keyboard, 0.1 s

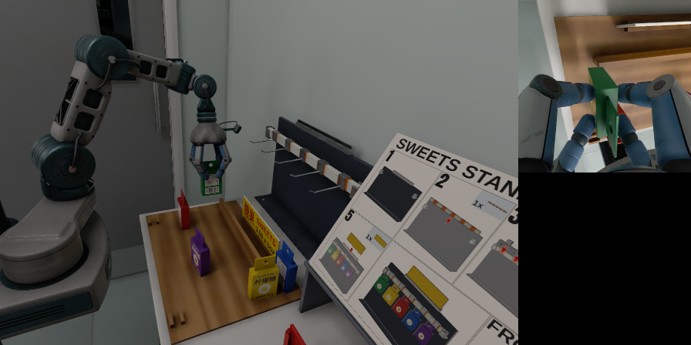R -124 408 829, 10 96 -25, -40 -19 -90, 37, tips 0 -28 156, 28 0 156, 0 28 156, -28 0 156. Base. Camera 1400, 3 43 90, 100 -7 0

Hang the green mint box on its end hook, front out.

> d2 r22 i1 q7 x15
